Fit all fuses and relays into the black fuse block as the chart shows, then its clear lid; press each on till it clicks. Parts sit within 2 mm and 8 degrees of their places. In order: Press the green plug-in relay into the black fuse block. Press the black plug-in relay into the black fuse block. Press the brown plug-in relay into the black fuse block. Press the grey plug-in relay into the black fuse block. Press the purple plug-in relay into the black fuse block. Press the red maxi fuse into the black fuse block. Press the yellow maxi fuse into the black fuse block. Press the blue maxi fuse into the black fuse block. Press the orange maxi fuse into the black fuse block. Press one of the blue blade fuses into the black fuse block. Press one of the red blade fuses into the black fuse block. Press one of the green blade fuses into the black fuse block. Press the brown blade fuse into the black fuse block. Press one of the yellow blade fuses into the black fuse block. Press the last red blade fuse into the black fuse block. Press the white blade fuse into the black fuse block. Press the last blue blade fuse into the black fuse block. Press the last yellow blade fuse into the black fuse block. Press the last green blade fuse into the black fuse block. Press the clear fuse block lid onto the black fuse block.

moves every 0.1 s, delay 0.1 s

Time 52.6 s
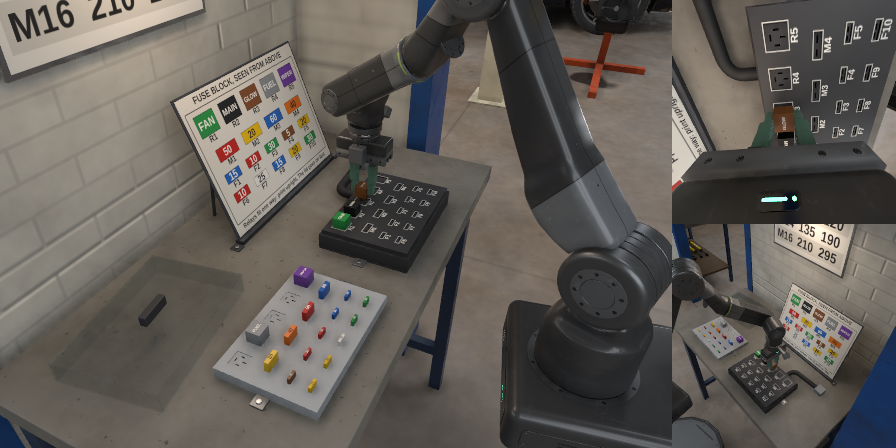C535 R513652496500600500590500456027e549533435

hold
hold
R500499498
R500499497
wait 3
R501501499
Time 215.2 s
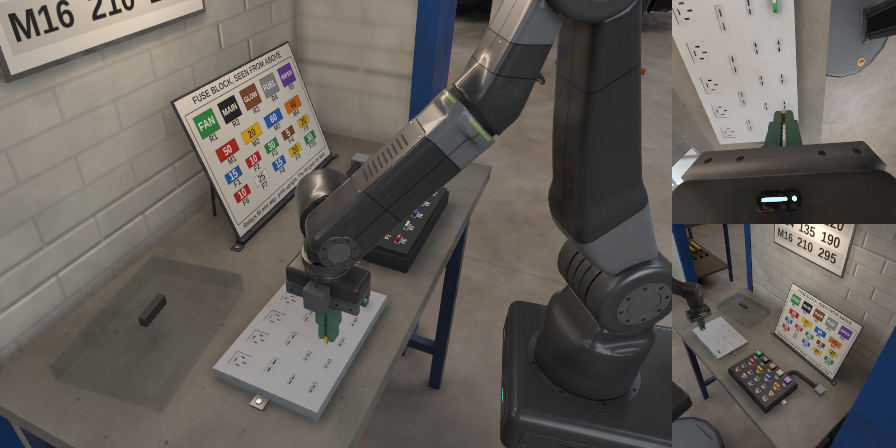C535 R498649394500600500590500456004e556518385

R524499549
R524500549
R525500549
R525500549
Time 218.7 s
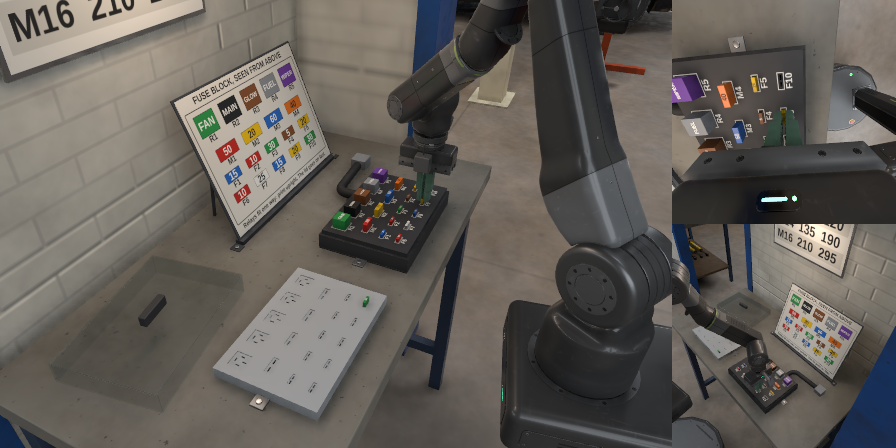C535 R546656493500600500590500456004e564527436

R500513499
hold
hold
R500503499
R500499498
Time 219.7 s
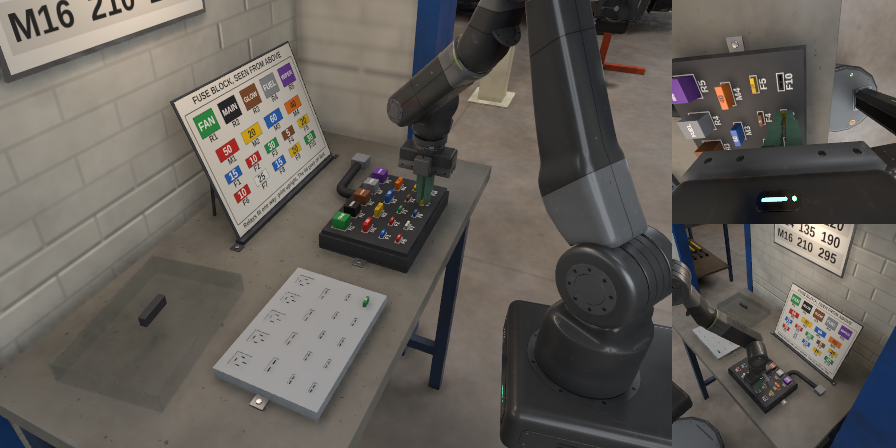C535 R546657493500600500590500456004e563528436

hold
hold
R499496495
R496490489
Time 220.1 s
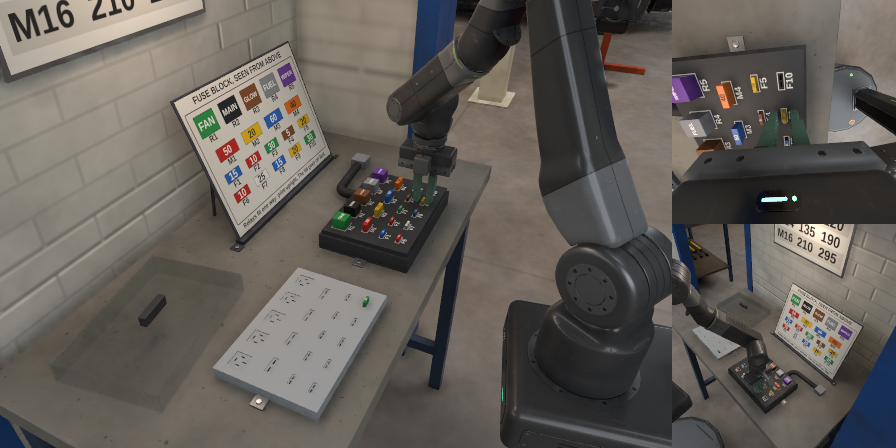C535 R546656493500600500590500456017e564527435

R490487477
R483490463
R479495454
R477498450
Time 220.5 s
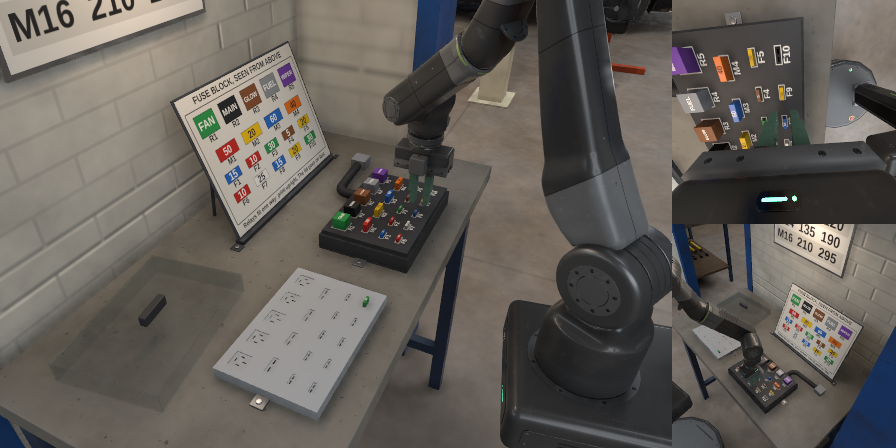C535 R540652481500600500590500456017e563522425

R477499449
R476499449
R476499449
R477499449
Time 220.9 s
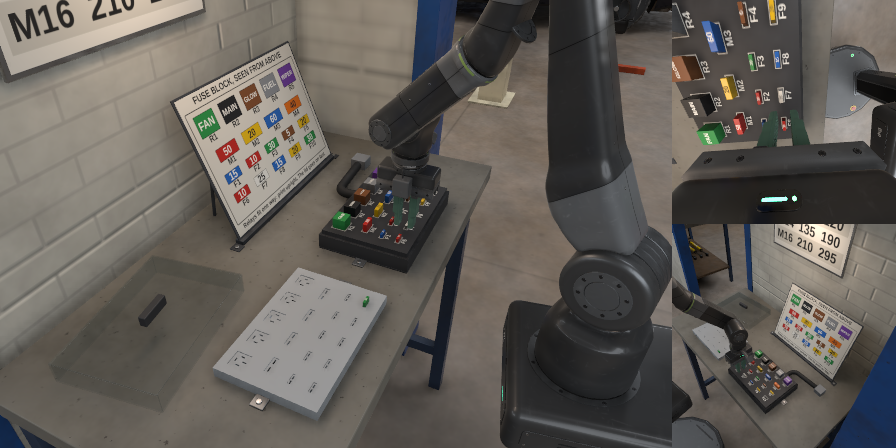C535 R530652459500600501590500456017e561519412

R477500449
R476501450
R477503451
R478506453
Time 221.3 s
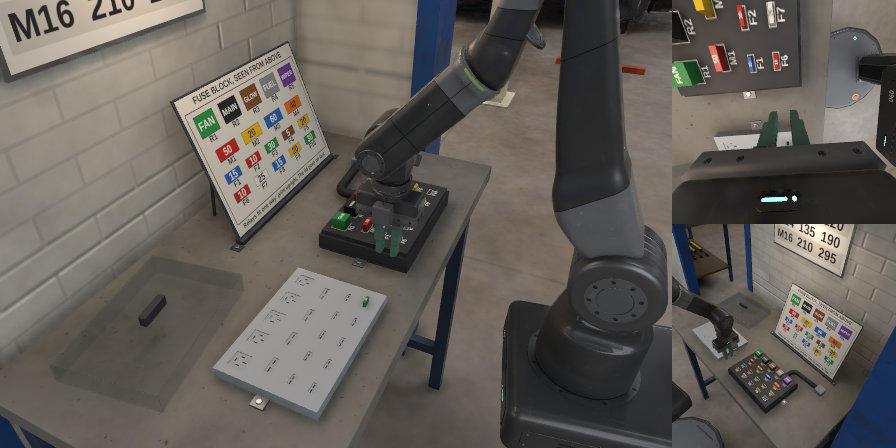C535 R518653435501600501590500456017e559518402

R481512460
R486518470
R492521482
R497519493
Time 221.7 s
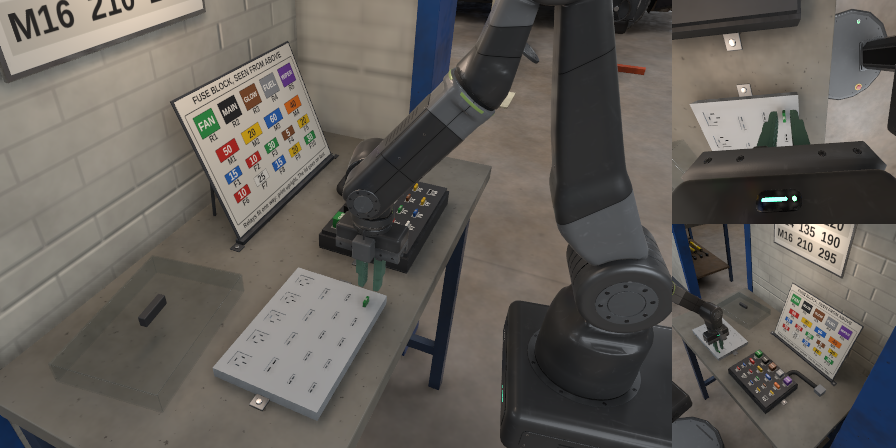C535 R512659422501600501590500456017e551521397

R499512499
R500505500
hold
hold
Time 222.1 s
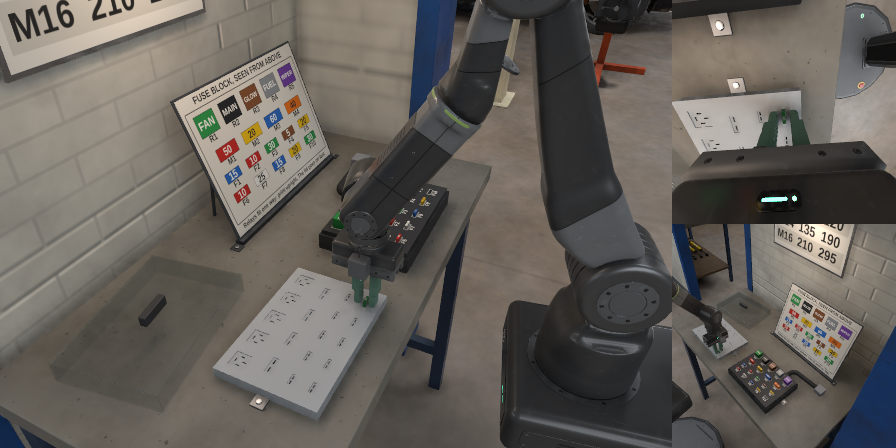C535 R512663421500600500590500456017e547522397

hold
hold
hold
R501500501
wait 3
R501499500500500500483
hold
hold
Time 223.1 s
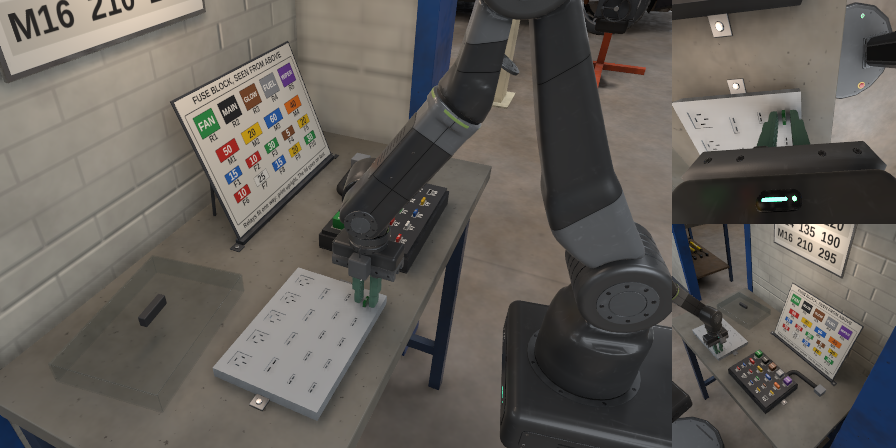C535 R512663421500600500590500456017e547522398

R501500500
hold
hold
R501495500
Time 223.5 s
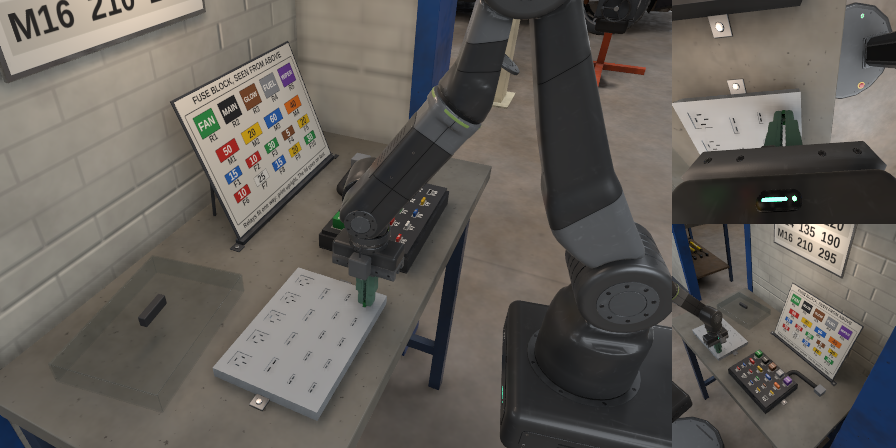C535 R512663421500600500590500456004e547522398

R501487500
R503479503
R506473510
R511474522
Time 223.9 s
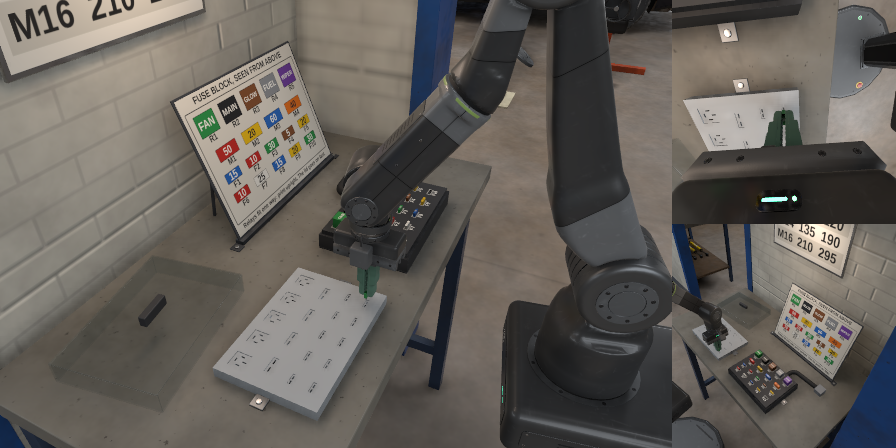C535 R513655423500600500590500456004e556519397

R517481535
R522489544
R523495548
R524498549
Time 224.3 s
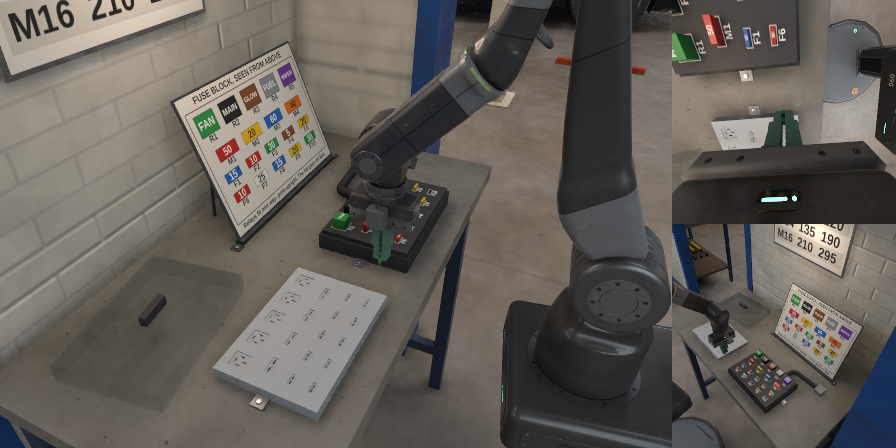C535 R521649441500600499590500456004e563517404

R524500548
R524500548
R524500548
R523500548
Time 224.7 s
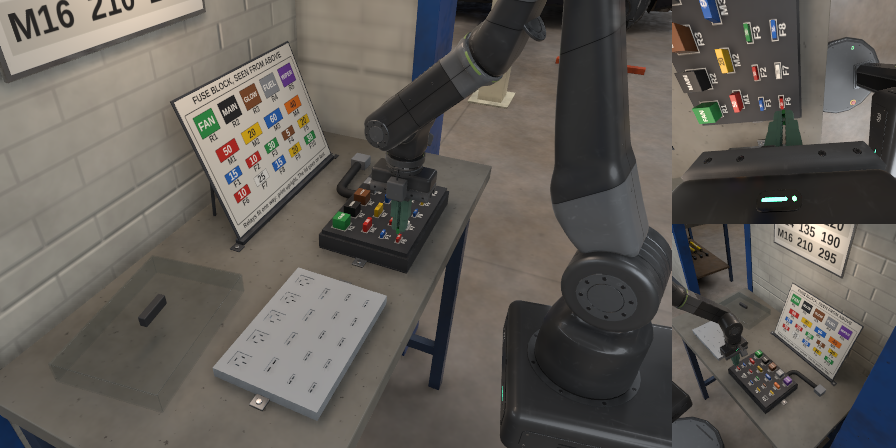C535 R533649465500600499590500456004e564519414

R523500548
R524500548
R524500548
R523501546
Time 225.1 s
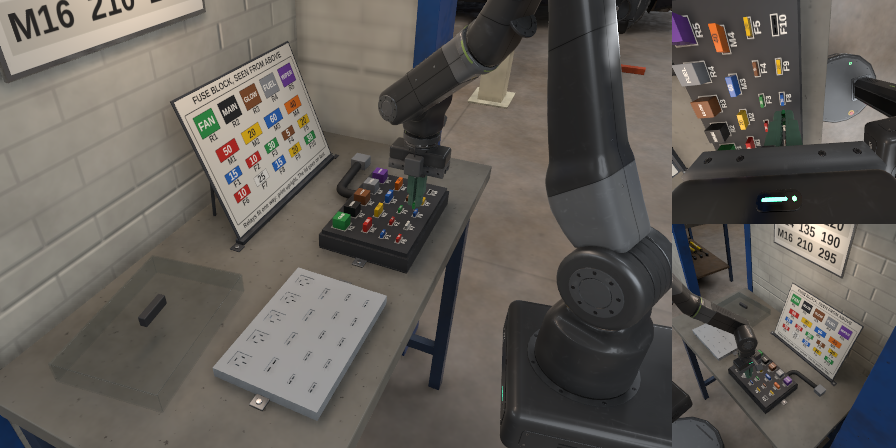C535 R542649484500600499590500456004e566522426

R521502544
R519504539
R516505532
R512507522
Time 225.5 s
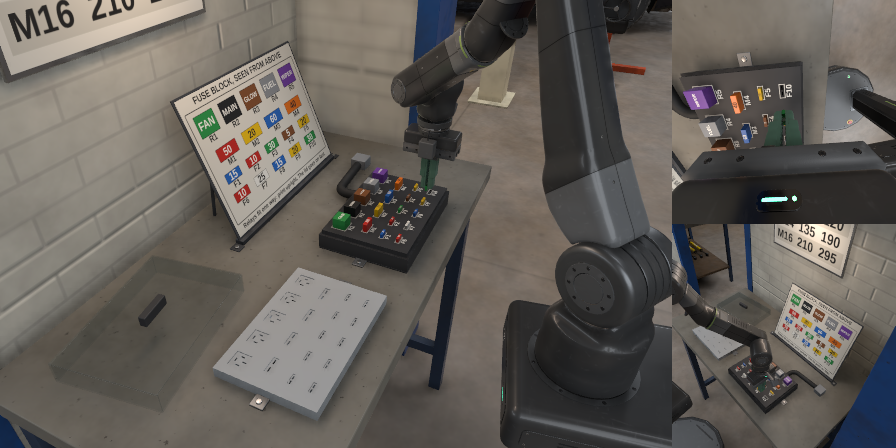C535 R550651501500600499590500456004e567527438

R507510512
R503509504
R501504500
hold
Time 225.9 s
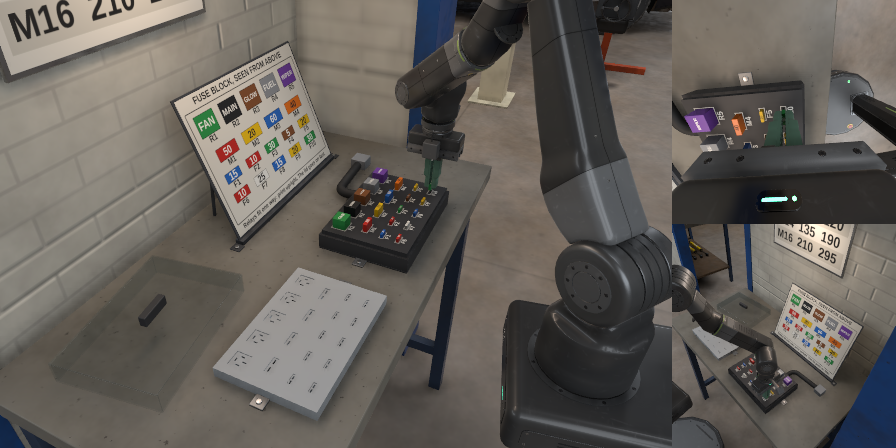C535 R552654505500600500590500456004e567529441

hold
R500499499
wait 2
R499499498
hold
R500499499
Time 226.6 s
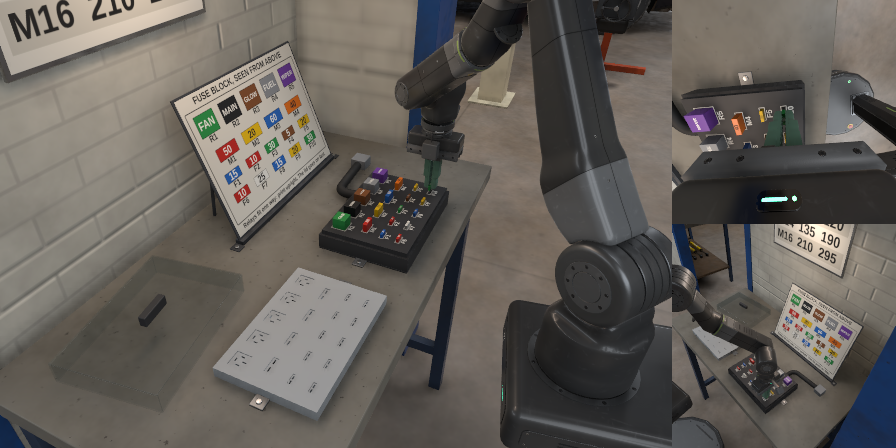C535 R551654504500600500590500456004e566529441

hold
hold
R501502499
R501504499
R501506499
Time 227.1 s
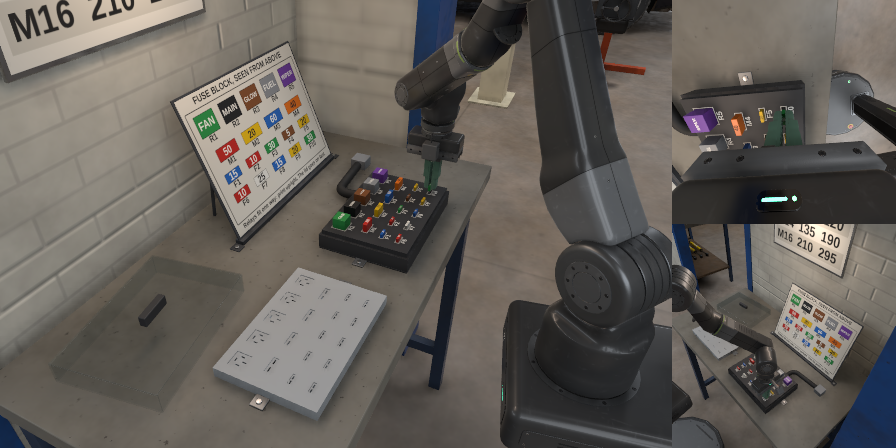C535 R551655505500600500590500456004e566530442

R500508499
R500510499
R500513498
R500511498
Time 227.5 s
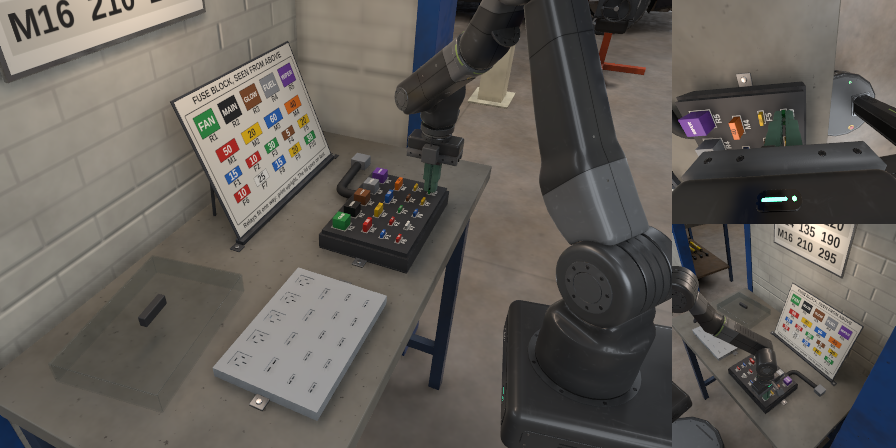C535 R552657505500600500590500456004e565531443

hold
R500504498
R500499498
R500498498
hold
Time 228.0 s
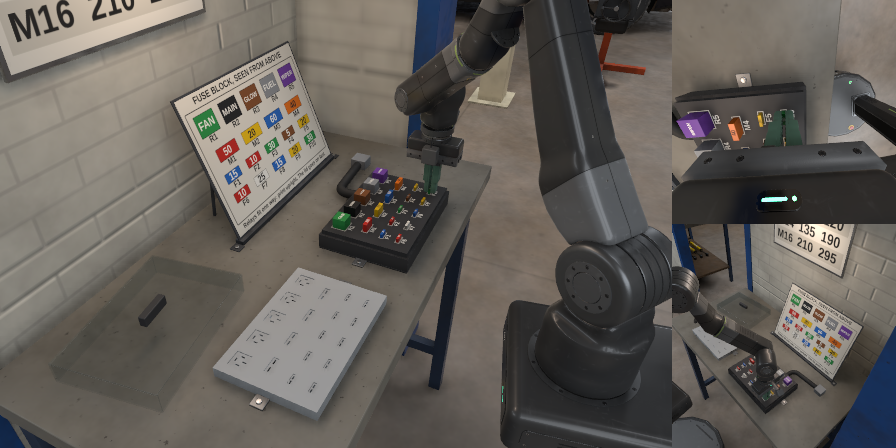C535 R552657505500600500590500456004e566531443

hold
R500498498500500500513
hold
hold
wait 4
